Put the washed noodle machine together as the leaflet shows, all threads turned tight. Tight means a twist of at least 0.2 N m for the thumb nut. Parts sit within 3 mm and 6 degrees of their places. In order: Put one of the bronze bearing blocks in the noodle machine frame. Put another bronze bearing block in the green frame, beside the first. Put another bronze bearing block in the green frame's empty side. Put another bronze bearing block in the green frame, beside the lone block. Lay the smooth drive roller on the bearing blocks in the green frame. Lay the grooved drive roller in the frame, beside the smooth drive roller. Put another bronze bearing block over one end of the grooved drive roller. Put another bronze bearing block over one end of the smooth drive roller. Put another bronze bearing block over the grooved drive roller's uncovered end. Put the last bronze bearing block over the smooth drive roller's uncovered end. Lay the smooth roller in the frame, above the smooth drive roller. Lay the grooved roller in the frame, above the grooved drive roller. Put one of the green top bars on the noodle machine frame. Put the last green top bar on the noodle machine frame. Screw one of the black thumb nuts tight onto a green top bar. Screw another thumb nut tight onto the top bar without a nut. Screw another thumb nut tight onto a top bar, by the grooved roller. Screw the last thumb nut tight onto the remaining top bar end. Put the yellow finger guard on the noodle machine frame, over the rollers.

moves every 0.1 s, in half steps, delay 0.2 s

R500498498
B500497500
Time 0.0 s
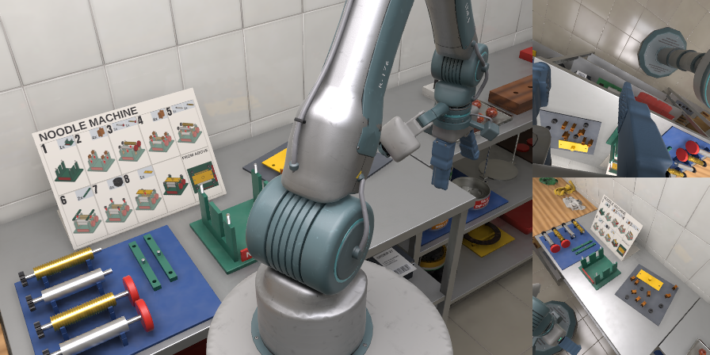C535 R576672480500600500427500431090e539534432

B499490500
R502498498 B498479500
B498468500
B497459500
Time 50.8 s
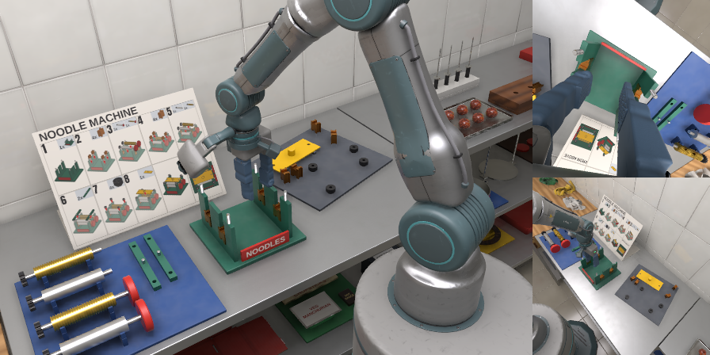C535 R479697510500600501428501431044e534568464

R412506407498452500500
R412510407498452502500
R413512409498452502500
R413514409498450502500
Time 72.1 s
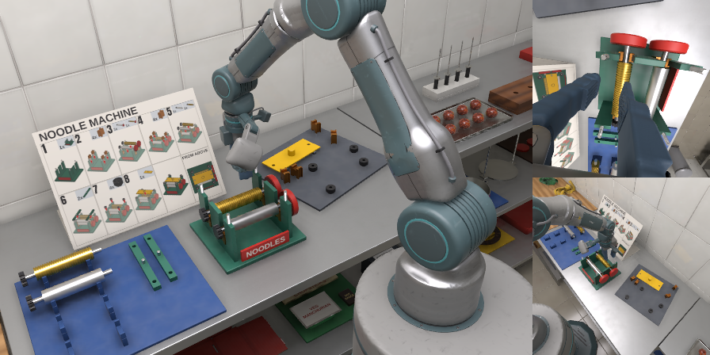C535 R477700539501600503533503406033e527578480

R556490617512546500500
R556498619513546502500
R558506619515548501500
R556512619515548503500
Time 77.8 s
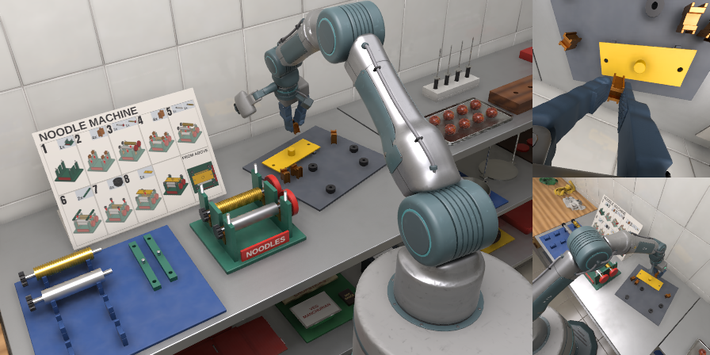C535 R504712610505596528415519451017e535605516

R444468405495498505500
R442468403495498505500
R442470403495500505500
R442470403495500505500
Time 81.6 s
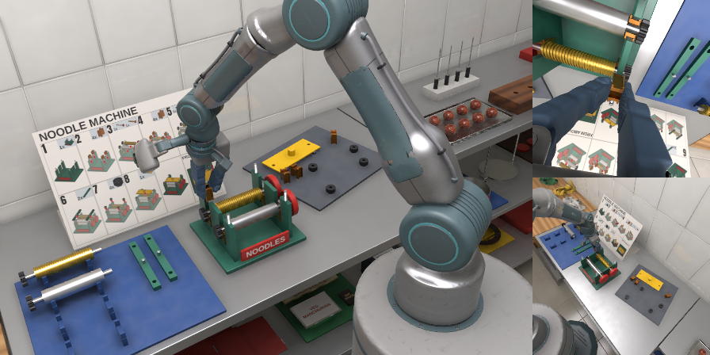C535 R451702522489598517414499449017e519577470

R502506500
hold
hold
hold
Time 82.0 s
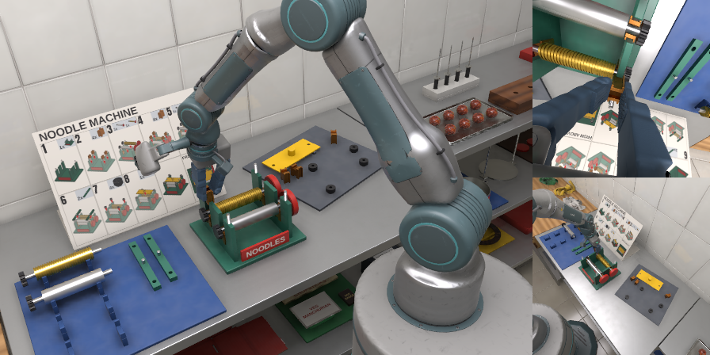C535 R452704522489598517414499449017e519578471

R502518500
R502538500
R502538500
R502522500
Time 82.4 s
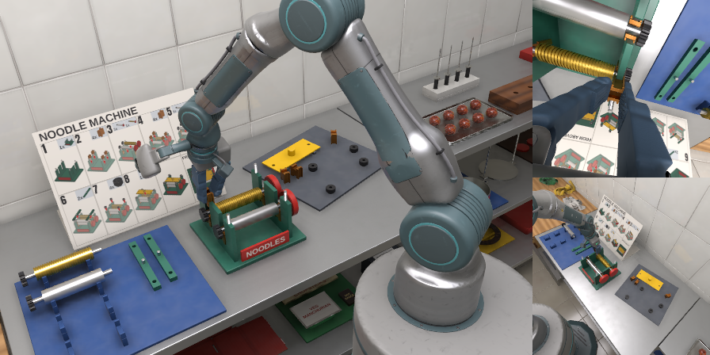C535 R452707522489598517414499449017e518578471

R504508499500498500500
hold
hold
R502498500500500500510
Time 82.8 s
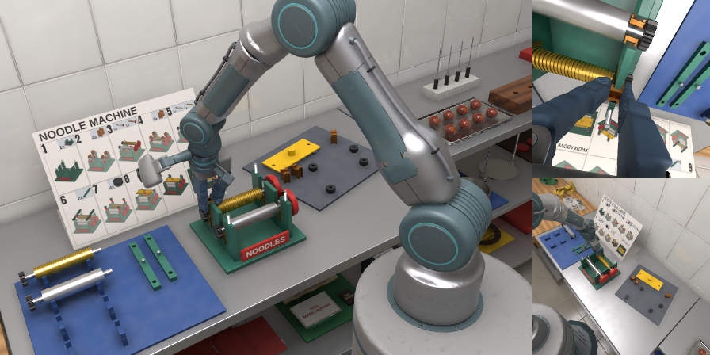C535 R452712522489598517415499448017e515581473

R502498500500500500505
hold
hold
hold
hold
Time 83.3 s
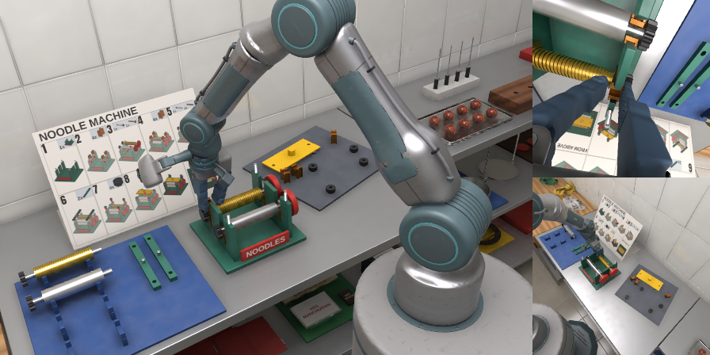C535 R452712522489598517415499448022e515581473

R502476498
R502454500500500500506
R514428511498498500500
R534418530498498498500
R558428556495496497500
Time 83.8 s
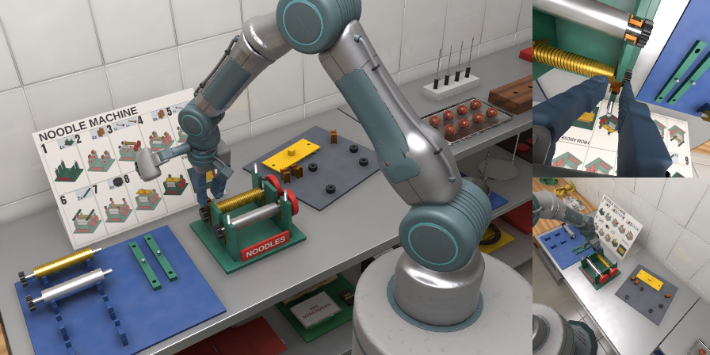C535 R452706522489598517415500448022e517579472

R576452573493494493500
R584474583493494493500
R586488585495494493500
R588498584495492493500
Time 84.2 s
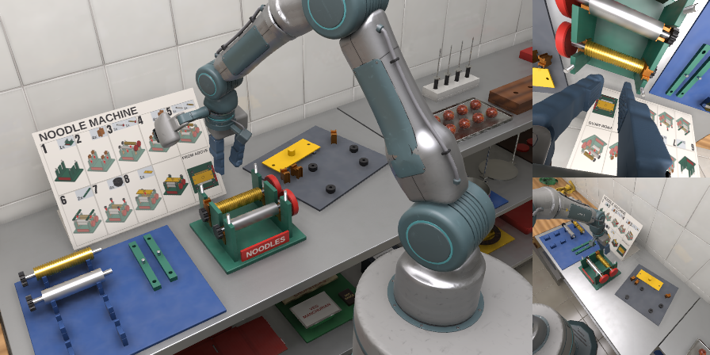C535 R464693535491599512417500445028e527574473

R588508584493492493500
R586518585495492495500
R583528581495492495500
R583540577495494493500
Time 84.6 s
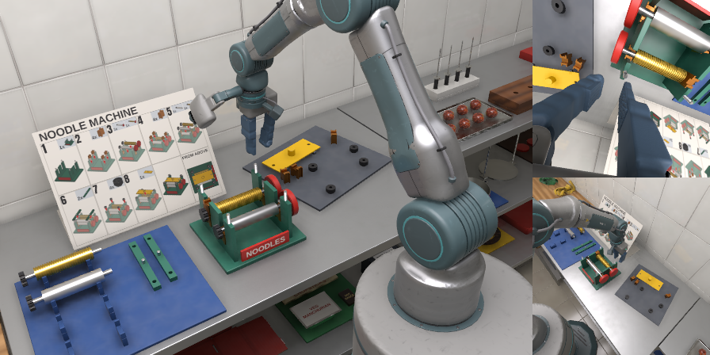C535 R483694554495600506420500440028e533576483

R578552574495494495500
R568566566497494495500
R556574554497494496500
R538572535499496496500
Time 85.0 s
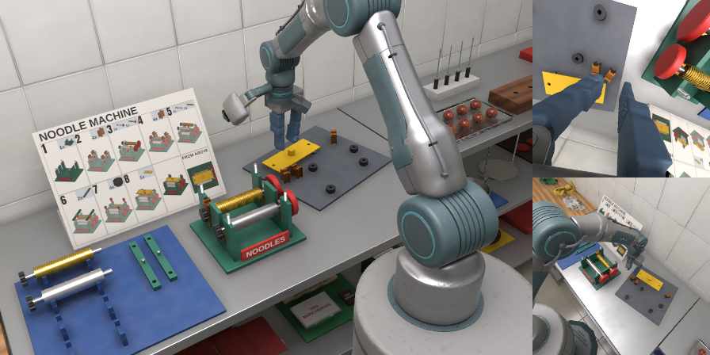C535 R500704571498600501423499436028e537584497

R522562520500496498500
R509546506
R502532502
R500516498
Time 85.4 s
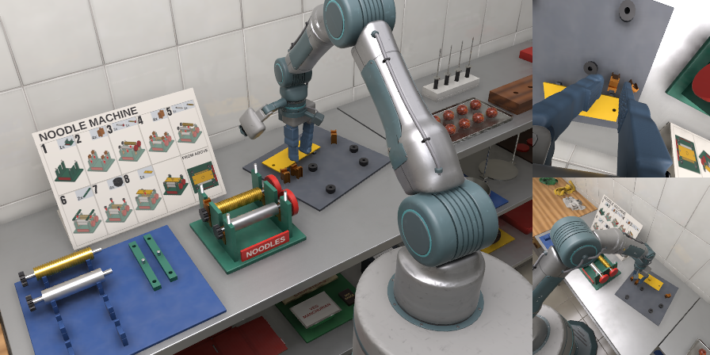C535 R508719579499600499426499433028e538594509

R500504498
hold
hold
hold
hold
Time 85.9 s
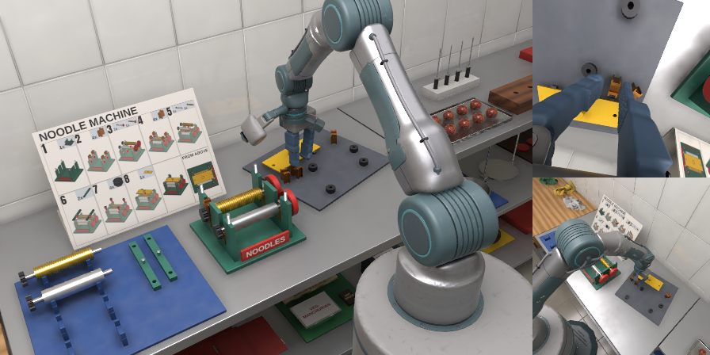C535 R508723579500600500426499433028e537597511

hold
R497496495
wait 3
R500512498
R500526498
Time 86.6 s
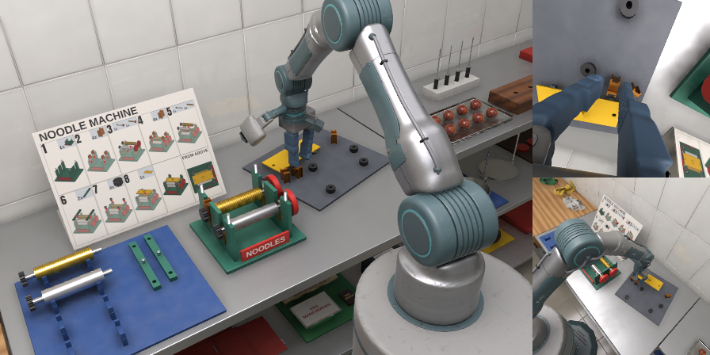C535 R507722579500600500426499433028e537597511

R500532498502500500500
R500528500
R502516500
R504506499
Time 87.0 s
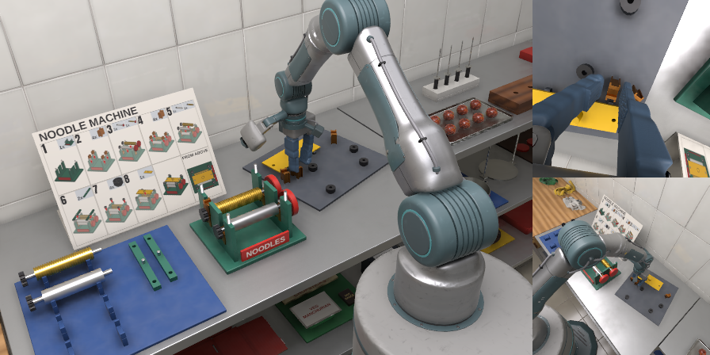C535 R507727579500600500426500433028e536599512

hold
hold
R500496498
hold
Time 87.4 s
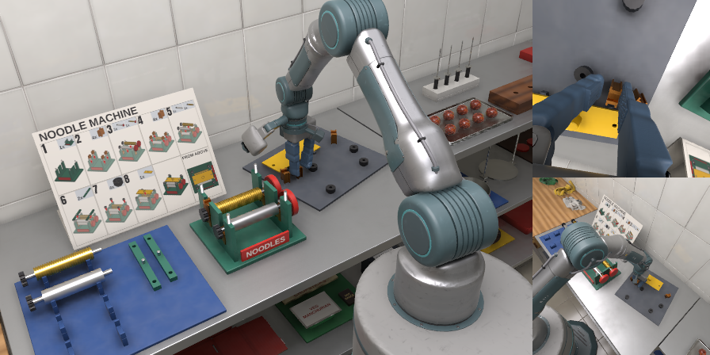C535 R508730579500600500426500433028e536601514

R500498498500500498472
hold
hold
R502496498
hold
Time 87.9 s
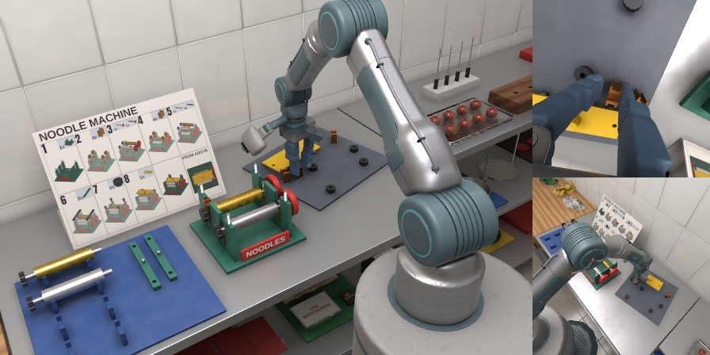C535 R508730579501600500426500433027e535601514

hold
hold
hold
R499472496
R497446495500502502500
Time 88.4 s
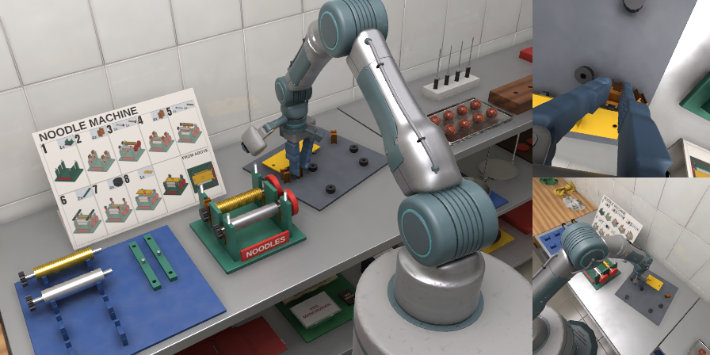C535 R508730579501600500426500433017e536601514

R493418485500504500500
R489404474500504500500
R478402460500504500500
R469410445500506500500
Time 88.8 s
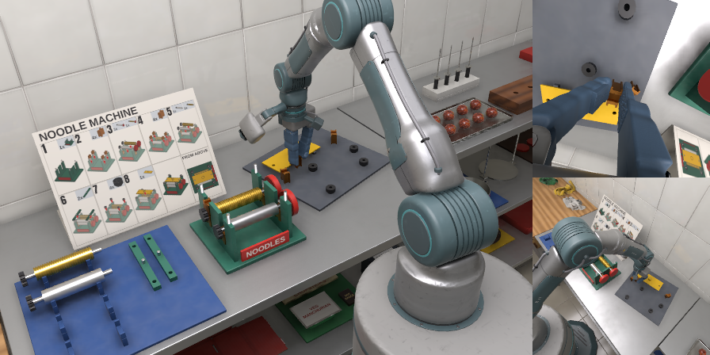C535 R507718578500600500424500434017e537595509

R460424432500506498500
R454438423498506498500
R451452416498506500500
R448464410498506500500
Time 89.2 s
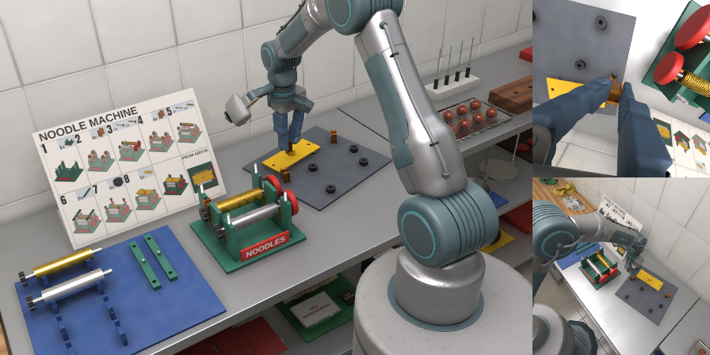C535 R499700566500600501422501438017e537583496

R445474407500506500500
R444484405500506500500
R444492405498506500500
R445496407498506502500
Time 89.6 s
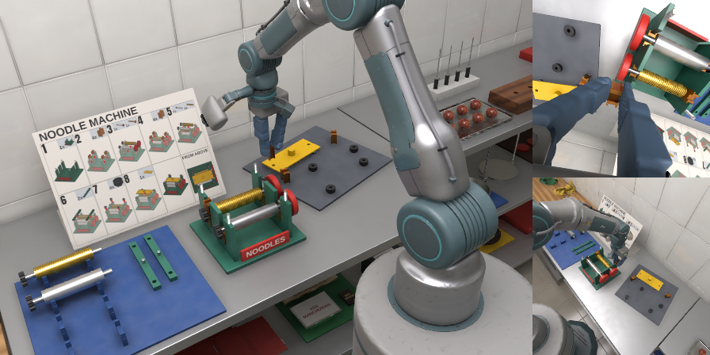C535 R488693547501600501419501441017e535576483

R445502407498506502500
R445508407498506500500
R447514407498504500500
R448518410498504500500
